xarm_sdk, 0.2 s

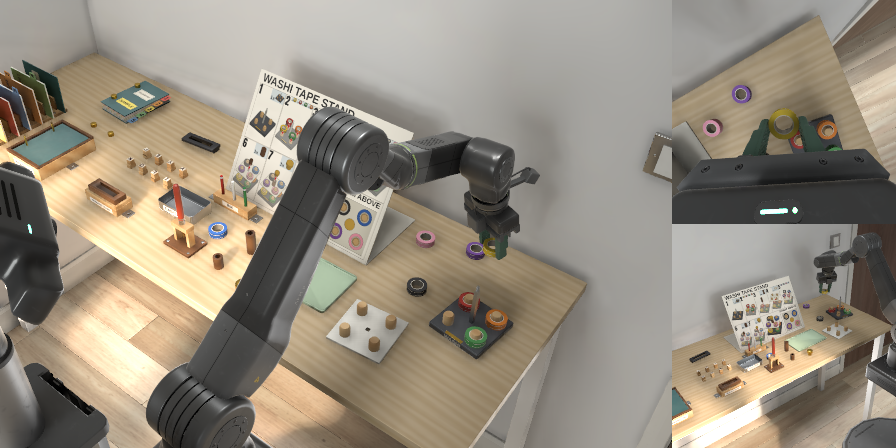R 730 -123 127, 20 -8 -98, -39 -92 0, 41. Base. Camera -324 -536 1126, 60 46 -66, 61 -79 1
arm.set_servo_cartesian([729.6, -123.3, 126.7, -179.9, -12.5, -23.0])
arm.set_gripper_position(318)
base.move(0.0, 0.0, 0.0)

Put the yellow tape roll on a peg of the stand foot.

arm.set_servo_cartesian([675.2, -101.4, 127.0, -180.0, -11.9, -29.1])
arm.set_gripper_position(281)
